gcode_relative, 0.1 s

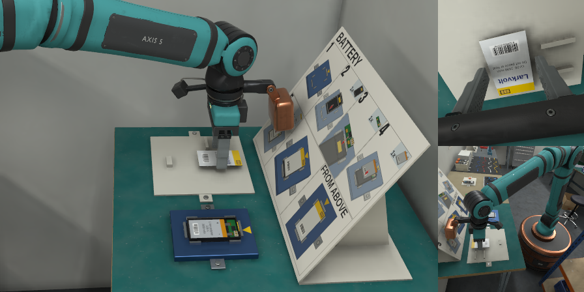R 782 90 27, 0 0 -100, 39 92 0, 62. Camera 212 -779 716, 46 70 -54, 86 -50 7

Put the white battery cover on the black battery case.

G4 P0
